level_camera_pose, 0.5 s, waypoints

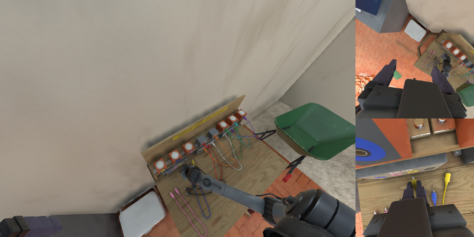R 41 899 237, -25 89 39, 83 0 55, 12. L -265 303 -67, 0 100 1, 53 0 85, 94. Base. Camera 955, 0 79 62, 100 0 0
R510725309475589539583500555012 L434576233500600501553500585094 B500500500

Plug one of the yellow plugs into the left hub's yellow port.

R507724314475589539583499555000
